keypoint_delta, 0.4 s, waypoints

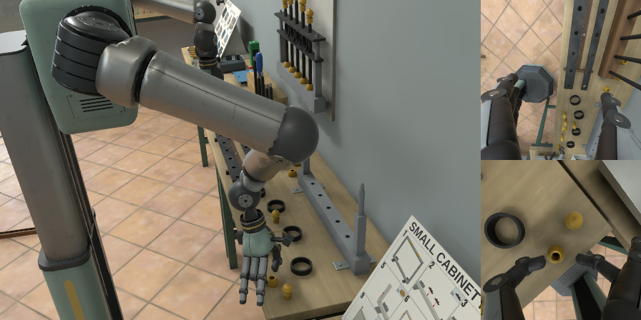R 9 812 869, 20 97 -16, -46 -5 -89, 42, tips 0 -31 129, 23 103 129, 0 29 131, -23 103 129. L -139 588 1455, 0 100 0, 98 0 21, 126, tips 0 76 145, 23 -74 147, 0 -74 147, -23 -74 147. Base. Camera 1618, -4 48 88, 100 8 0

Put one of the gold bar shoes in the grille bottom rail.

R504521505494500491505501511t500506500i500500500m500495500r500500500 L500500500 B500500500
